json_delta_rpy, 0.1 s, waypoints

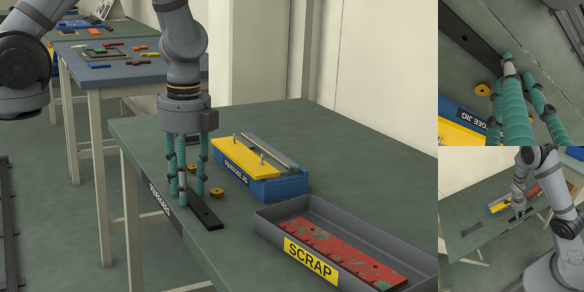R 491 -34 17, 0 0 -100, -100 0 0, 43. Base. Camera 181 -938 467, 36 86 -35, 92 -39 0

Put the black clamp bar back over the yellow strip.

{"arm": {"position": {"x": 0.0, "y": 0.0, "z": 6.0}, "rotation": {"roll": -0.1, "pitch": -0.1, "yaw": -0.4}, "grip": 0.27}, "base": {"forward": 0.1, "left": -0.7, "turn_left": 0.0}}
